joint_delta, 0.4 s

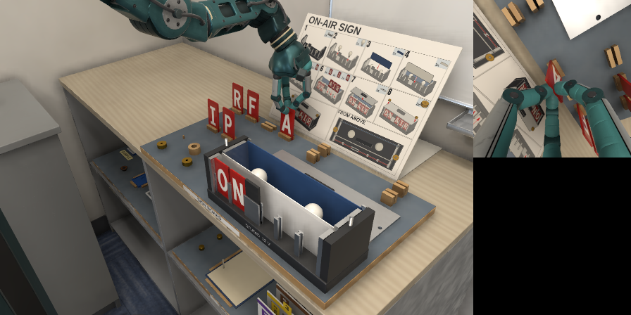R joints -26 42 44 -39 -72 -105, 595 173 106, 0 0 -100, -75 66 0, 0, tips 0 -7 151, 10 6 152, -5 3 152. Torso joints 808. Base. Camera 201 -598 555, 25 78 -57, 94 -34 -6

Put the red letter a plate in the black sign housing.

R503483554509478478520t500518487i473484479m526486479 B500500500
